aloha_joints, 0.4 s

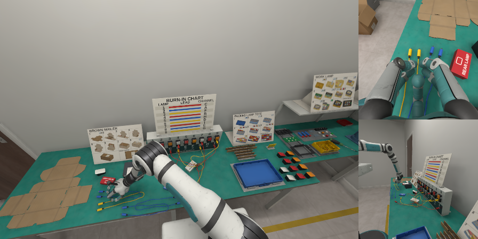R joints -41 73 82 98 44 -5, 439 556 74, -16 77 -61, 68 -37 -64, 20, tips 0 -16 147, 16 -5 147, 9 13 146, 12 -17 93, -15 -5 147. Torso joints 834. Base. Camera 27 178 1009, 76 -12 -64, -16 -99 0
[-0.711, 1.282, 1.439, 1.719, 0.772, -0.096, 0.12, 0.000, -0.016, 0.147, 0.016, -0.005, 0.147, 0.009, 0.013, 0.146, 0.012, -0.017, 0.093, -0.015, -0.005, 0.147, 0.834, 0.000, 0.000, 0.000]

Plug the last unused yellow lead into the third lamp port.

[-0.716, 1.302, 1.419, 1.731, 0.769, -0.101, 0.12, 0.000, -0.016, 0.147, 0.016, -0.005, 0.147, 0.009, 0.013, 0.146, 0.013, -0.017, 0.093, -0.015, -0.005, 0.147, 0.834, 0.000, 0.000, 0.000]
